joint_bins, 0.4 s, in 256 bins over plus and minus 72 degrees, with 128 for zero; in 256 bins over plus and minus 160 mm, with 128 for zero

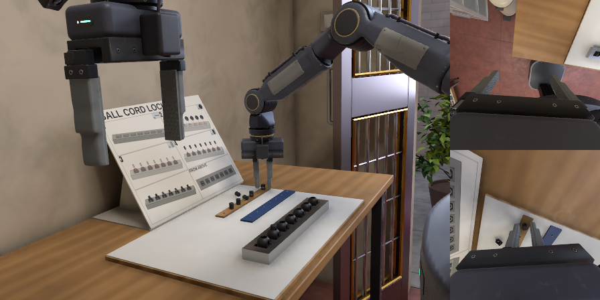R joints 15 58 -10 58 -12 58 54, 597 -395 34, 0 0 -100, -92 -38 0, 21. L joints -4 9 -14 92 -18 77 -6, 418 341 297, 0 0 -100, 0 -100 0, 110. Torso joints 507. Camera 151 675 369, 45 -87 -20, -89 -45 -5

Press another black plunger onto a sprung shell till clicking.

127 127 128 128 128 129 128 15 128 128 128 128 128 128 128 255 128
